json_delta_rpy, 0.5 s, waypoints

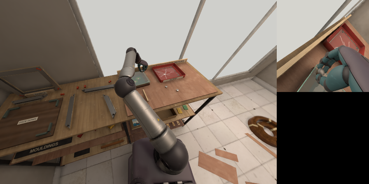R 729 83 68, -1 1 -100, 50 -87 -1, 11, tips 17 35 123, 24 61 124, 5 61 124, -10 43 56, -22 42 51. Base. Camera 20 152 608, 64 -3 -77, -5 -100 0

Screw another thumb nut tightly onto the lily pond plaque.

{"arm": {"position": {"x": -0.7, "y": -1.5, "z": 4.3}, "rotation": {"roll": -0.9, "pitch": -0.3, "yaw": 2.4}, "grip": 0.28, "thumb": {"thumb_x": -0.9, "thumb_y": -11.5, "thumb_z": 0.5}, "index": {"index_x": 0.2, "index_y": 10.4, "index_z": 1.1}, "middle": {"middle_x": 0.0, "middle_y": 10.0, "middle_z": 0.8}, "ring": {"ring_x": 0.0, "ring_y": -1.0, "ring_z": 2.0}, "little": {"little_x": 0.0, "little_y": -1.0, "little_z": 1.0}}, "base": {"forward": 0.1, "left": 0.0, "turn_left": 0.0}}
